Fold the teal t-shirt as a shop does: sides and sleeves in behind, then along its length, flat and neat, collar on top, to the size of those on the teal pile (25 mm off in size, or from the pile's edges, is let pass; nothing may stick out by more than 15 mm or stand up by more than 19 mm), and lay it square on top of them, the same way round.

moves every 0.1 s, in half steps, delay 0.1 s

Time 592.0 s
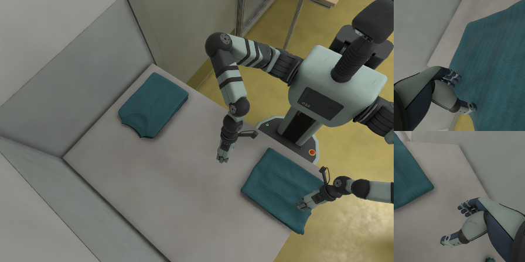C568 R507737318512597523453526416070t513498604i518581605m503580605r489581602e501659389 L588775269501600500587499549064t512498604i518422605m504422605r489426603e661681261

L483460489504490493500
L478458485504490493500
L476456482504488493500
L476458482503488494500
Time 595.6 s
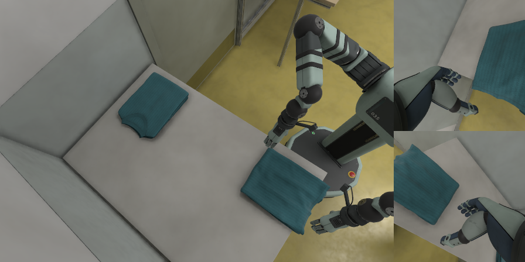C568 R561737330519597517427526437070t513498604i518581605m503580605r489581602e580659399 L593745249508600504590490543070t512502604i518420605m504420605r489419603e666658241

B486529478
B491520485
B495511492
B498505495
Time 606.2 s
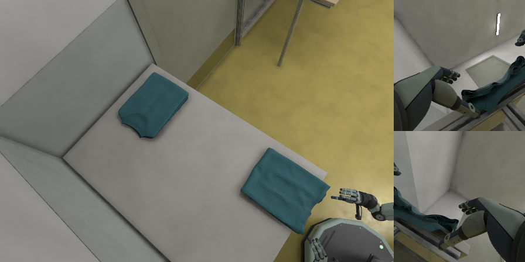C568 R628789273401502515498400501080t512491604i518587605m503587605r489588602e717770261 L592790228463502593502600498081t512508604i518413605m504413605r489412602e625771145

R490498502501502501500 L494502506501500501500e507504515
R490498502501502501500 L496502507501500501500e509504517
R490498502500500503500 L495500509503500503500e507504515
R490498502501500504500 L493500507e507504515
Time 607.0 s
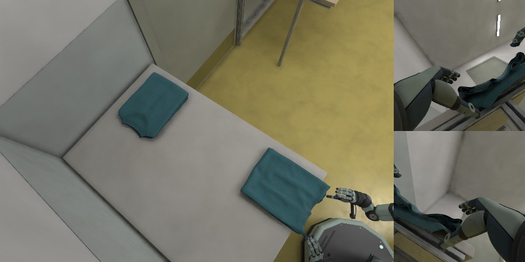C568 R623788274401498516501400499080t512491604i518587605m503587605r489588602e713772258 L590791231463499593500600501081t512508604i518413605m504413605r489412602e629772152

R490498502501502501500 L495498509
R490498502 L495500509501500501500
R492498503501502501500e493502493 L494500506
R492498503e494502492 L496500507e503500506
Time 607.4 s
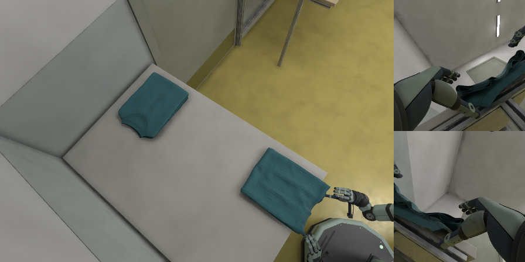C568 R621788275401497516502400498080t512491604i518587605m503587605r489588602e710772256 L588791233463498593498600501081t512508604i518413605m504413605r489412602e629773155

R492498503501502501500e490500493 L495498509501500501500e503500506
R490498502e489500495 L493498507
R489498503500502500500 L493500507
R490498504 L495498509501500501500
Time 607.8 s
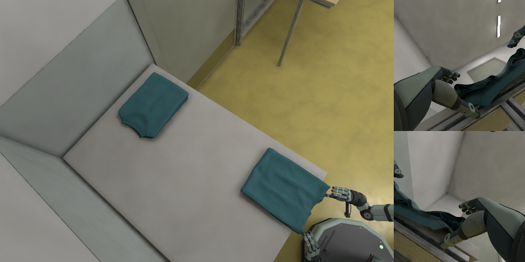C568 R619787275402496517504400497080t512491604i518587605m503587605r489588602e708772255 L587791235463497593498600502081t512508604i518413605m504413605r489412602e629773157

R492498503501502501500 L497498509
R492498503 L496500507
R492498503500502500500 L494500506501500501500
R492498503500504500500 L493498507
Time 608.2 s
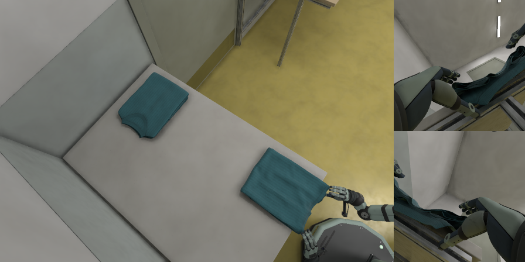C568 R616787277402495519504400497080t512491604i518587605m503587605r489588602e705772254 L585791237463496593497600503081t512508604i518413605m504413605r489412602e630772160

R492498503 L495498509
R492498503501502501500 L495498509500500503500
R492498503 L495498509
R490498504500502503500 L496500507
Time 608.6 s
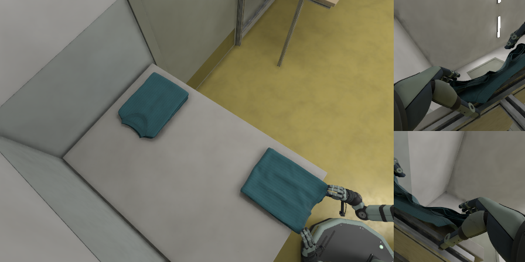C568 R614787278402495521504400496080t512491604i518587605m503587605r489588602e702772253 L584791239463495593496600504081t512508604i518413605m504413605r489412602e629772163

R492500506 L496500507
R492500503500502500500 L495498509501500501500
R492498503 L496498507
hold
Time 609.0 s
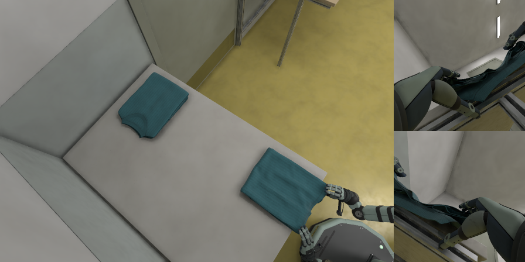C568 R612787279403494522505400496080t512491604i518587605m503587605r489588602e698772251 L582791241463494593495600504081t512508604i518413605m504413605r489412602e629772166

hold
L501498499
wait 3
R501498501 L500498500
hold
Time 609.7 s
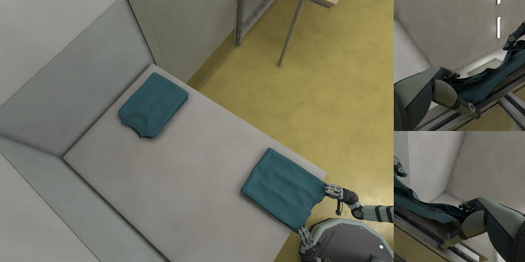C568 R611787279403494522505400496080t512491604i518587605m503587605r489588602e698771251 L582791242463494593495600504081t512508604i518413605m504413605r489412602e629772167

hold
Rr500499500 Lt500499500m500501500r500501500
R501496499t500502500m500499500r500498500 Lt500497501r500502500
R503496497500502500500t500506502i500497501m500498500r500496500 L503496500t500498500r500501500
R503496497t500501500i500499500r500498500 L504494499500498500500t500498500i499503500m500503500r500503500
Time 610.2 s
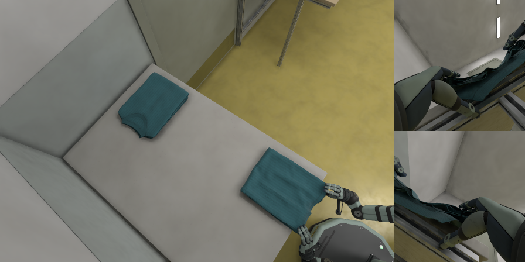C568 R611787280403494522505400496080t512492604i518587605m503587605r489587602e698771251 L582791242463494593495600504081t513507604i518413605m504413605r489413602e629771167

R503496497500502500500t500502500m500499500r500497500 L503494497t500496501i499501500m500501500r500505500
R503494497500504500500t500506501i500499500m500499500r500497500 L503494497501498501500t500490501i500504501m500503500
R504494496t500501500i500503499m500498500r500498500 L504494499503496500500t500497500i500502500m500503500r500502500
R503494497500504500500t500503500i500500499m500495500r500495500 L504492499t500498499i500505500m500505500r500504500
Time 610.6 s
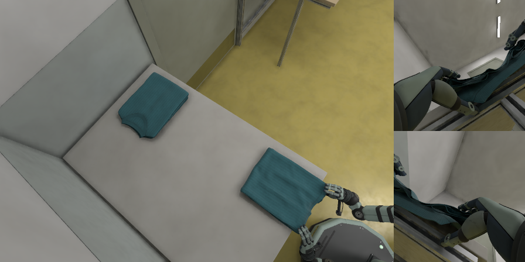C568 R612786279403494524505400496075t512496605i517582606m503586605r490583602e699772252 L582790242462494592494600504075t513502605i517415605m504415605r489417602e629772166

R503492497t500502499i500501499m500495500 L503490497500498500500t500500499m500505500
R501492496500502500500t500503500i500497499m500495500r500494500 L503490497500498500500t500497499i500503499m500505500r500506500
R503492497499504499500t500504500i500496498m500495500r500496500 L504490499500496500500t500496500i500504500m500505500
R501492499499506499500t500505500m500495500r500494500 L501486499500494500500t500494500i500505500m500505500r500506500
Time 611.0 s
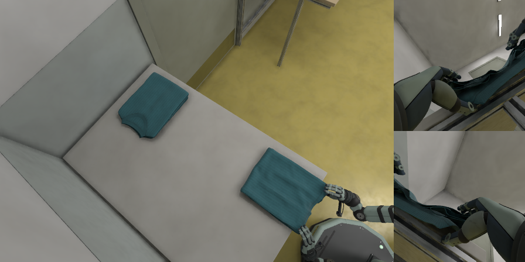C568 R612785279404495527504400496067t512500605i517580607m503580605r490578602e701772253 L583788241460494591495600505066t513499604i517421605m504421605r489422602e629772165

R501492499499506499500i500495499m500495500 L500486500499490499500i500506500m500505500
R500490497499506499500t500504500m500495500r500494500e516502507 L501486501497488497500t500494500m500505500r500505500
R501490499499506499500t500504500i500494500m500495500e520502505 L503486500497488497500i500505500m500505500r500504500e494500472
R501492499499506499500t500504500i500495500m500495500r500495500 L503486500499488496500t500495500i500505500m500505500r500505500e497500475
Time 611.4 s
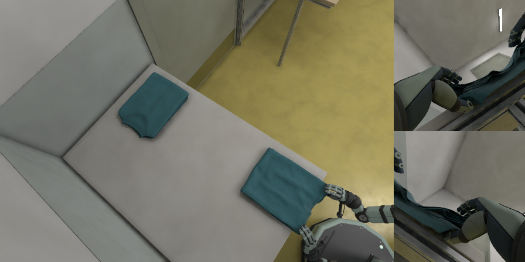C568 R612784279405496531503400497056t512505605i517573605m503574605r490572602e704772255 L582786241453495588496600503054t513493604i517427605m504427605r489428602e627772161

R501494499497506497500t500504500i500495500m500495500 L503488500499490496500t500496500i500505500m500505500r500504500
R501494499497506497500t500504500i500495500m500495500r500495500 L503490500497490497500t500495500i500505500m500505500r500505500
R501494499499504499500t500504500i500495500m500495500 L503488500499492499500t500499500i500501500m499500500r500505500
R501492499499504499500t500504500i500495500m500495500r500496500 L500488500499492499500t500494500i500504500m500501500r500505500
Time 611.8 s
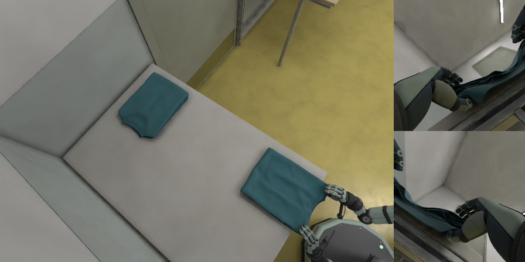C568 R612782279407499536501400499046t512509605i517567605m503568605r490567602e706772256 L582783242446498584498600501043t513488604i517433605m504433605r489433602e626772156

R501492499t500504500m500496500 L500490500499492499500t499500500i500501500m500501500r500501500
R501494499500502500500t500504500 L503492500500494497500t500497500i500504500m500505500r500501500
R501498499500502500500i500498500r500497500 Lt500495500m500502500r500503500
Rt501508499i500495500m500497500r500494500 L501498499500500500500t500499500i500501500r500501500
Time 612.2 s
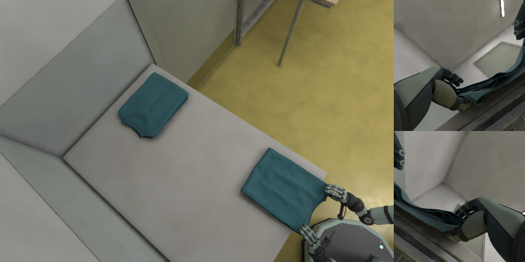C568 R612781279407500538500400500036t512514605i517563605m503563605r490563602e708772257 L582782242442500581500600500038t512486604i517436605m503435605r489437602e625772154

Rt500502500i501500500m500499500r500500501 Lt500499500i500501500m500501500r500501500
Rr500502500 L500498500t500501500r500499500
Rm500501500 Lr500499500
Ri500501500 Lm500501500
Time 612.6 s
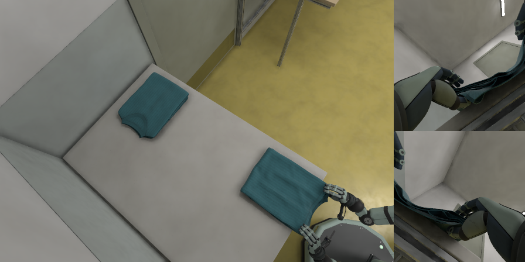C568 R612781279408500538500400500031t513517604i518561605m503561605r490562602e707772256 L582782242442500581500600500034t513484604i517438605m503437605r489438602e625771154

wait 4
R500498500t500501500i500499500m500499500r500499500 Lt500499500i500501500m500501500r500501500
R500498500499502499500t500504500i500498500r500495500 L501498499499498499500t500497500r500504500
Rt501510498i500495499m500498499r500494500 L500500500t501491499i500504500m500502500r500506500
R500500500500502497500t500503500i500498500m500497500r500498500 L500500500499498499500t500498500i500503500m500502500r500502500
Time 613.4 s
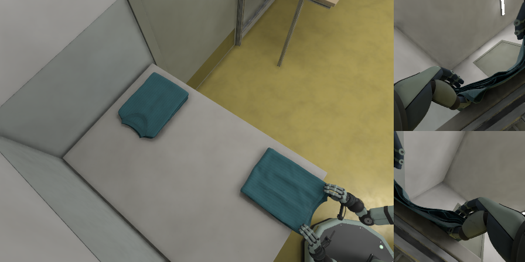C568 R612781279408501539500400501030t513519605i518561605m503561605r490560602e708772257 L582782242441501581501600500031t513482605i517439605m503438605r489440602e625771154

R500500500500502497500t500503500i500496500m500495500r500497500 L501498501499498499500t500496500i500505500m500505500r500503500
R500500500497504497500t499502501r500496500 L501500501499496499500t499497500i500505500r500504500
R500500500497504497500i500496500m500495500 L500500500499496499500i500505500m500505500r500505500
R499500499499502499500t500504500i500496500m500495500r500495500 L501500499497498497500t500496500i500505500m500505500r500505500
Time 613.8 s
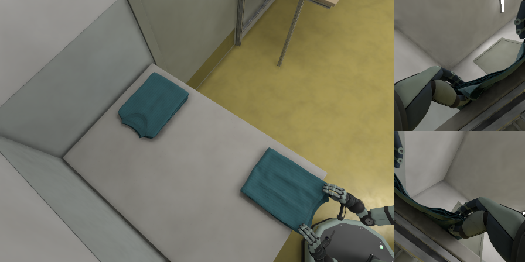C568 R612782279409503541497400502020t513523605i518557605m503557605r490556602e708771257 L582782242439502579502600499021t513477604i517444605m503443605r489444602e625771154

R499500499499502499500t500505500i500496500r500495500 L501500499497498497500t500497500i500505500m500505500r500505500
R500500500497504497500t500505500i500496500m500495500r500495500 L500500500499496499500t500497500i500505500m500505500r500505500
Rt500505500i500496500m500495500r500496500 L500500500499496499500t500496500i500505500m500505500r500504500
R501500499500502497500t500505500i500496500m500495500r500496500 Lt500496500i500505500m500505500r500504500
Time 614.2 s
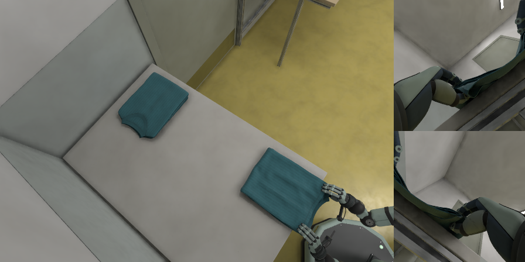C568 R611782279410505543496400503011t513528605i518552605m503551605r490550602e708771257 L582782242437505578504600497012t513474604i517450605m504449605r489450602e625771153

R500500500500502497500t500506500i500495500m500495500r500495500 L500500500499498499500t500496500i500506500m500505500r500505500
R500500500499502499500t500506500i500495500m500495500r500495500 L500500500499498499500t500495500i500506500m500505500r500505500
Rt500508499i500494500m500494500r500495500 Lt500494500i500507499m500505500r500505500
R501498499t500505499i500493500m500494500r500495500 Lt500493500i500508498m500506500r500505500
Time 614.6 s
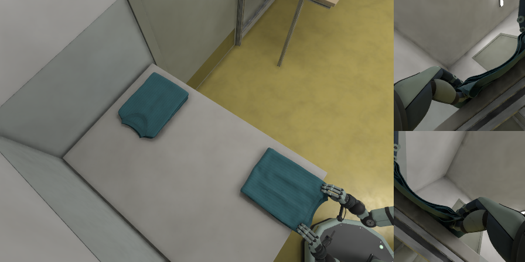C568 R611783279410507544494400504005t513530606i518549606m503547606r490545602e709771257 L581783242436506577505600496006t513473605i517454606m503454606r489455602e625771153

Ri500492499m500493499r500494500 Lt500496499m500506499r500506500
Rt500505498i499491497m500492498 Li500503499m500507499
Rt500512497i499494498m500496498 Lt501485496i499507498m500504498
Rt501521494i499492497m501495497 Lt501477493i499510496m501505497
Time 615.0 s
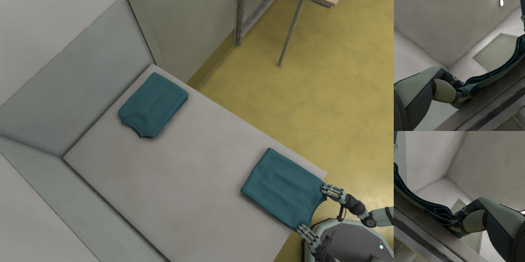C568 R611782279410507544494400504004t513526607i518543606m503542607r489540603e709771257 L581783242436506577505600496005t513475606i518457606m503458607r489461603e625771153

Rt502528491i499490496m501494496 Lt502473491i499513495m501505496
Rt502530490i499489495m501493496
Lm500507496
hold
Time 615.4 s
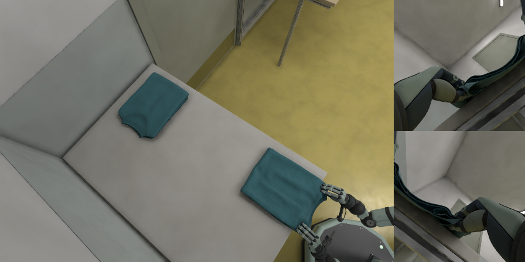C568 R611782279410507544494400504003t512527607i518543606m503543606r489540603e709771257 L581783242436506577505600496003t514473606i522458606m504456606r489460603e625771153

Rm501492496
Ri498486494 Li494511495
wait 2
Lt501474491
hold
L503498500i494512495e492498503
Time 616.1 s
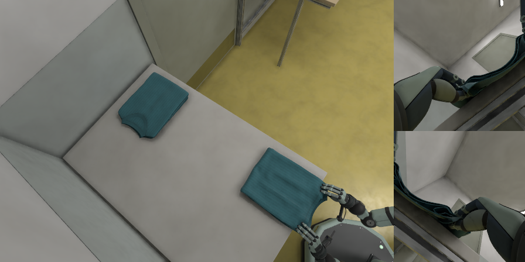C568 R611782279410507544494400504003t513529607i520546606m503544607r489541604e709771257 L581783242436506577505600496003t514473606i523457606m503456606r489460603e625771153

Lm501508496e483496509
Le479494513
R500496500 L499498499499500499500i494514494e479492510
R499492501497500497500 L497492500496500496500e477490495
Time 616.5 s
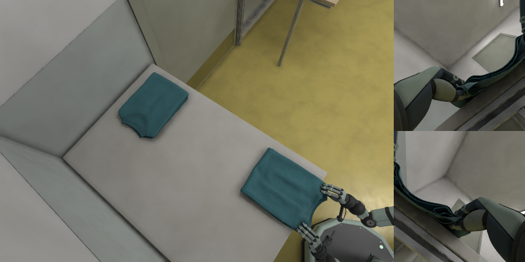C568 R611782279410507544494400504003t513529607i520546606m503544607r489541604e709772257 L582782242436506577505600496003t514472606i522457606m503456606r489460603e622771155

R497488503494500492500 L499488501496500493500e477490483
R497486503494500492500 L499486501494500492500
R497484503494500492500 L497484503494500492500
R496484501491500492500 L497484503493500490500
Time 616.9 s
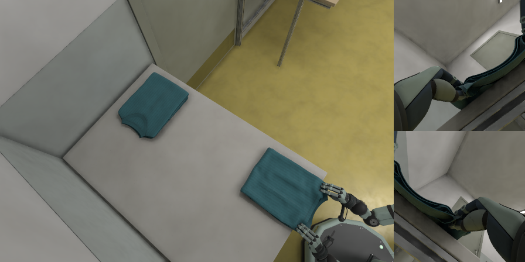C568 R610781280411512544490401507003t513529607i520545606m503544607r489541604e711770261 L581781243437512577510599492003t512472606i516456606m503457606r489460603e617769152

R496484501491500492500 L497482503491500492500
R496480504493500490500 L497480503491500492500
R494478503491500489500 L496478504491500489500
R494476503491500489500 L494478503490500487500
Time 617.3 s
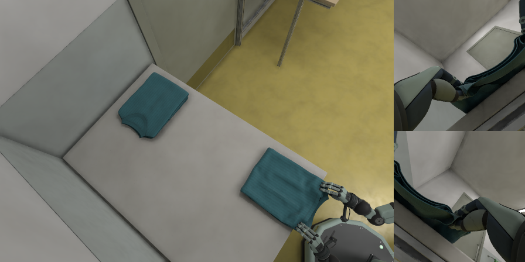C568 R609777281412521543483402513003t513529607i520545606m503544607r489541603e715768267 L580777244438521575517598486003t512472606i516456606m503457606r489460603e612766148

R494476506490500487500 L494476503490500487500
R493472507490500487500 L493472504490500487500
R492470506490500487500 L494470506490500487500
R492468506490500487500 L493468507491500486500
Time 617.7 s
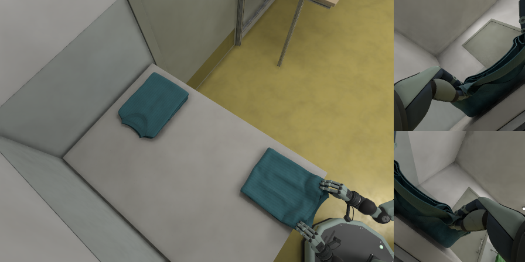C568 R608773282415533541474406521003t513528607i520545606m503544607r489541603e717766272 L578773245440533573526594479003t512472606i516456606m503457606r489460603e606762144

R492464506490500487500e505488518 L492464506491500486500
R492460509488500486500e502488518 L490460507488502486500e479482491
R490456507487500485500 L487456507487502485500
R489454509487500485500 L489454509487500485500
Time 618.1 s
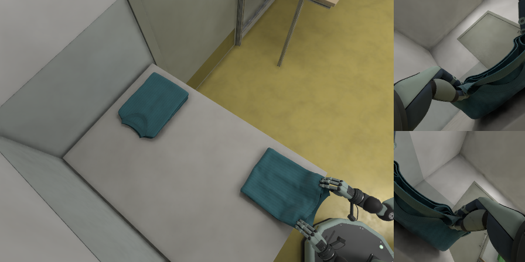C568 R605765284419545538464411529003t513528607i520545606m503543607r489541603e717763277 L576765246445545570536589472003t512472606i516456606m503457606r489460603e601758142

R489452509487500485500 L489452509487500485500
R489450512488500483500 L489452509487500485500
R487448510487498482500e478480526 L486448509487500482500
R486448509486498483500e475476529 L487448510487500482500
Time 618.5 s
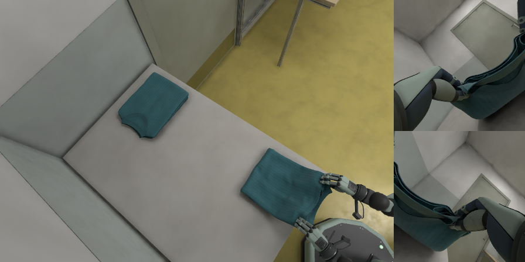C568 R603756286426558533453419537003t513528607i520545606m503543607r489541603e714759283 L573756248451558565546580463003t512472606i516456606m503457606r489460603e595753143

R486446509484500482500e468462542 L486446512486500483500
R485446510485500480500e468452547 L486446514484502482500e465458508
R486448512487500482500 L488448513486502483500e469460503
R489458509490500487500 L492460509488500486500
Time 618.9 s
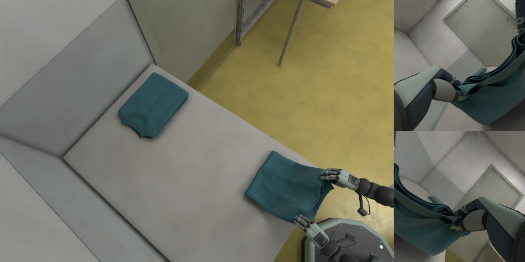C568 R599745288435571525443431545003t513528607i520545606m503543607r489541603e708752291 L570745251460571558556569454003t512472606i516457606m503457606r489460603e588745145

R493468504493500490500 L494468506491500489500
R493474502493500490500 L499472507493500493500
R494476503493500490500e467520477 L496478504493500493500e513526538
R492478500493498493500e460492498 L496482507493502490500e500506547
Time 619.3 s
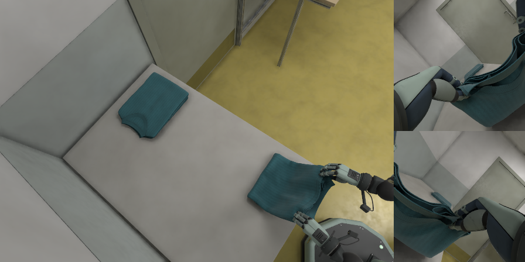C568 R597737290441578521437440549003t513528607i520544606m503543607r489541603e704750292 L568737253466578553562561450003t512472606i516457606m503457606r489460603e585742147

R493478502496498493500e458460523 L496484504493502490500e478470549
R496480504496500493500e455444529 L493482502493500493500e471454547
R496480504494500492500e451438528 L494482500493498493500e476458551
R497478503493500490500e445436522 L496478501491498492500e478452554
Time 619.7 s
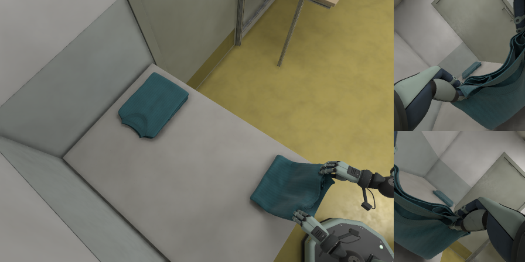C568 R596733291446582518434445551003t513528607i520544606m503543607r489541603e695743295 L567733254471582549565555448003t512472606i516457606m503457606r489460603e582739156

R499472504491500489500e439438511 L494472503490500490500e474432550
R493464499491498489500e450408524 L499466507488502489500e461390529
R493462499491498486500e480360544 L497464503487500488500e458358504
R499458504488502483500e497338541 L491458497486498486500e473358496
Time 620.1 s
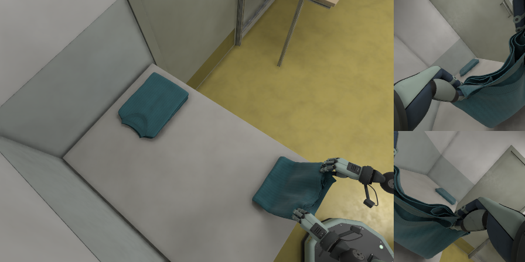C568 R594727292451586513430453554003t513528607i520544606m503543606r489541603e684727300 L566727256477587544569547444003t512472606i516457606m503457606r489461603e575723165

R500452506488502483500e498360520 L494452497487498485500e490382502
R499450504488500483500e494392500 L497452500487498485500e500402508
R497452503488500486500e493410493 L497454503488498486500e507416513
R497456500490500487500e493424487 L497456503488500486500e510428510
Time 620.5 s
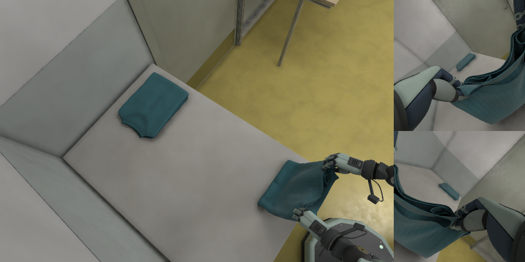C568 R594718293463593506426467558003t513528607i520544606m503543606r489540603e683697305 L564718255486593534574533441003t512472606i516457606m503457606r489461603e572695166

R499458499491500486500e491434483 L499456501488500489500e513436512
R499460499491500486500e490442482 L500460500490500490500e516444512
R500462500491500489500e493448482 L501462499491500489500e516450512
R501464499493500490500e494456483 L501466499491500489500e516456512
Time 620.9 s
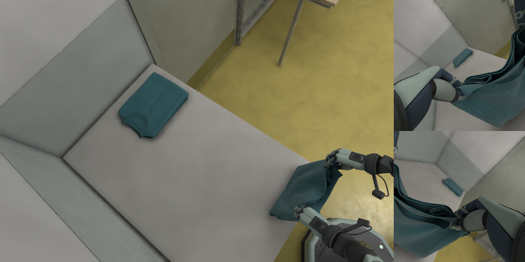C568 R593710293473596499423479561003t513528607i520544606m503543606r489540603e682682302 L564710256495596526577521439003t513472606i516457606m503457606r489461603e575681167

R503468497493500490500e494460480 L503468500491500492500e516460512
R503472497494500492500e495464482 L504472499493500493500e517464511
R504472496494500492500e495466482 L506472497494500492500e516468510
R506474494494500492500e495468482 L504474496494500492500e516470510
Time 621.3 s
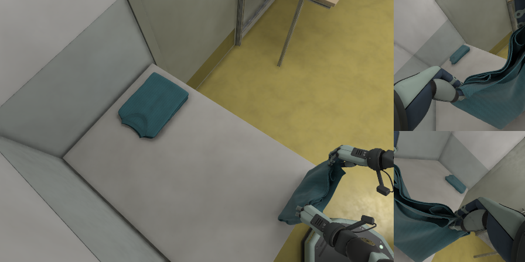C568 R593703293480598494422488562003t513528607i520544606m503543606r489540603e681672298 L564703256502598520578511438003t513472606i516457606m503457606r489461603e578671169

R506476494496500493500e497472483 L504476496494500494500e516472510
R504478496496498493500e497474483 L507478496494500494500e516474510
R506478497494500494500e495476482 L507478496496500493500e516476510
R507478496494500494500e495478482 L504478496496500493500e517478508
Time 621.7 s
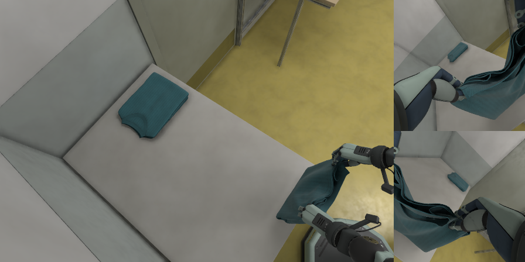C568 R594698292486598490421495561003t513528607i520544606m503543606r489540603e681665294 L565698255507598516578504438003t513472606i516457606m503457606r489461603e582665170

R507482496497500494500e494480483 L504482496496500496500e514480508
L506490497
L504496499
hold
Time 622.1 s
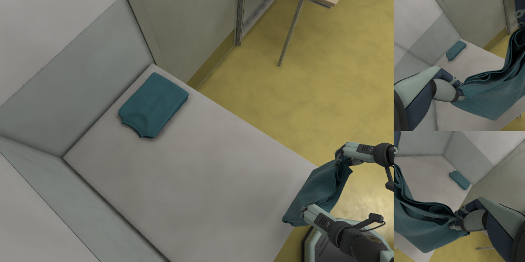C568 R595695292489599487421500562003t513528607i520544606m503543606r489540603e681661292 L566695254511599514578500438003t513472606i516457606m503457606r489461603e585661171

R501498499
hold
L503498497
hold
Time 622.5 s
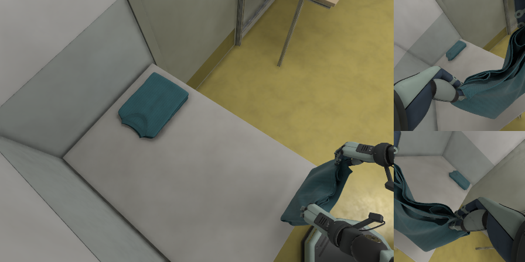C568 R595695292489599487421500562003t513528607i520544606m503543606r489540603e681661291 L566695255511599513578500438003t513472606i516457606m503457606r489461603e585661171

hold
hold
hold
hold
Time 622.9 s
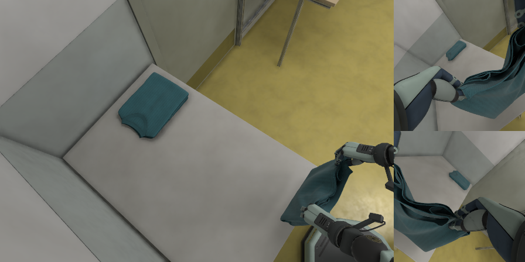C568 R595695292489599487421500562003t513528607i520544606m503543606r489540603e681661291 L566695255510599513578500438003t513472606i516457606m503457606r489461603e585661171

hold
hold
hold
hold
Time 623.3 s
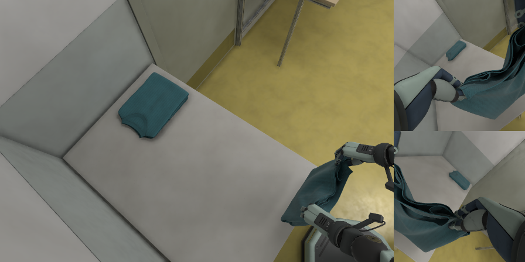C568 R595695292489599487421500562003t513528607i520544606m503543606r489540603e681661291 L566695255510599513578500438003t513472606i516457606m503457606r489461603e585661171

hold
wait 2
Re506488494
Re517470486
R503496497e519462480
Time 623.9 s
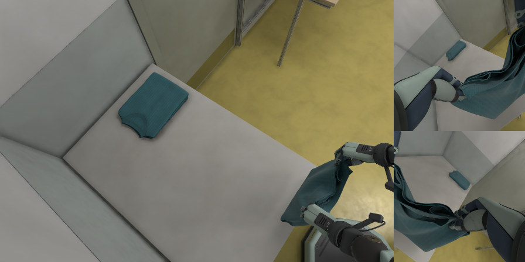C568 R595695292489599487421500562003t513528607i520544606m503543606r489540603e681660291 L566695255510599513578500438003t513472606i516457606m503457606r489461603e585661171

Re518460476
R503498497e516462474
Re514464471
Re512466467
